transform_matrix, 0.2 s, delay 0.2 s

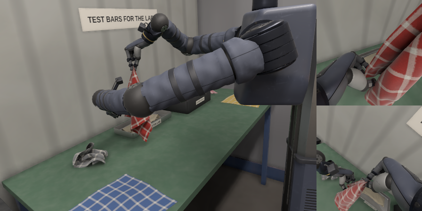R 556 -112 387, 19 7 -98, 96 -21 17, 0, tips 10 38 125, 17 47 124, 6 45 63, -10 43 56, -22 42 51. L 602 -110 175, -45 -54 -71, -76 65 0, 12, tips 15 -28 125, 16 -67 126, 7 -43 74, -10 -40 66, -21 -39 60. Base. Camera 156 809 530, 29 -90 -31, -96 -28 -9
right matrix: 0.196 0.962 0.188 0.556 0.975 -0.212 0.069 -0.112 0.106 0.170 -0.980 0.387; gripper: 0.000; thumb: 0.010 0.038 0.125; index: 0.017 0.047 0.124; middle: 0.006 0.045 0.063; ring: -0.010 0.043 0.056; little: -0.022 0.042 0.051
left matrix: -0.461 -0.762 -0.454 0.602 -0.539 0.647 -0.540 -0.110 0.705 -0.004 -0.709 0.175; gripper: 0.012; thumb: 0.015 -0.028 0.125; index: 0.016 -0.067 0.126; middle: 0.007 -0.043 0.074; ring: -0.010 -0.040 0.066; little: -0.021 -0.039 0.060
base: 0.000 0.000 0.000

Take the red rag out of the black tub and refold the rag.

right matrix: 0.196 0.962 0.188 0.555 0.975 -0.212 0.068 -0.112 0.106 0.170 -0.980 0.387; thumb: 0.016 0.055 0.120; index: 0.019 0.034 0.119
left matrix: -0.461 -0.763 -0.454 0.602 -0.539 0.647 -0.540 -0.110 0.705 -0.004 -0.709 0.175; gripper: 0.002; thumb: 0.015 -0.035 0.125; index: 0.016 -0.059 0.126
